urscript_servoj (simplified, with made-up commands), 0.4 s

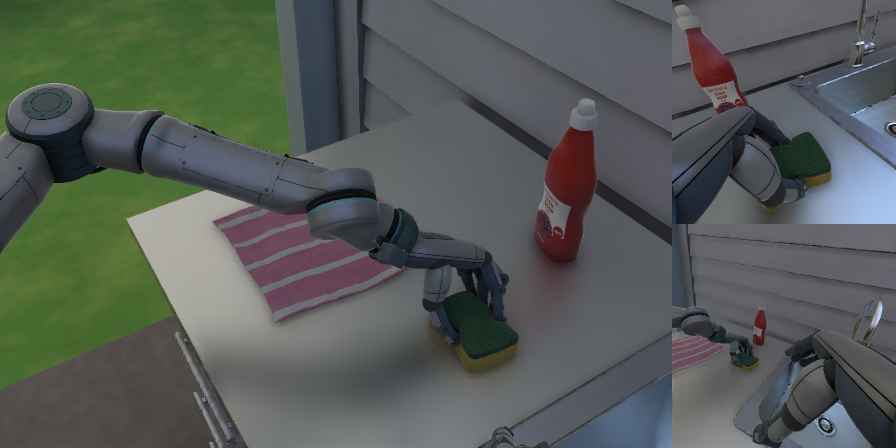R joints 146 66 54 120 111 39 -161, 495 -72 214, 2 57 -82, 88 37 29, 93, tips 15 -10 122, 21 103 119, 4 105 123, -13 105 119, -28 101 98. L joints 108 62 66 99 64 40 -123, 654 213 26, 18 -44 -88, -98 -20 -10, 48, tips 18 -13 122, 21 -75 123, 4 -78 123, -13 -72 120, -28 -72 108. Torso joints 748. Camera 390 -261 640, 16 74 -65, 97 -25 -5
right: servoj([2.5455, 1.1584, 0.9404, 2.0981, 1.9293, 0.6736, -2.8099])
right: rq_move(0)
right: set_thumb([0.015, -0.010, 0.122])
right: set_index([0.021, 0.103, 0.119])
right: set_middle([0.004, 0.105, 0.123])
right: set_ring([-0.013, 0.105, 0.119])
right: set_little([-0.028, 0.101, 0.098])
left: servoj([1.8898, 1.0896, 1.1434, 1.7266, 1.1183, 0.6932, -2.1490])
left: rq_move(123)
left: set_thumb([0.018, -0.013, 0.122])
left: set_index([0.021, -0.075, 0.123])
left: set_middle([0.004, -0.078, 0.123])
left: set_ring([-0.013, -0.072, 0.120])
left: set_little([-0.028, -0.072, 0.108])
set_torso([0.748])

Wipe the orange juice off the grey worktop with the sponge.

right: servoj([2.5456, 1.1559, 0.9406, 2.0977, 1.9285, 0.6728, -2.8076])
left: servoj([1.9086, 1.0941, 1.1456, 1.7153, 1.1552, 0.7111, -2.1926])
left: rq_move(164)
left: set_thumb([0.015, -0.017, 0.122])
left: set_index([0.021, -0.072, 0.123])
left: set_ring([-0.012, -0.071, 0.120])
left: set_little([-0.027, -0.072, 0.108])
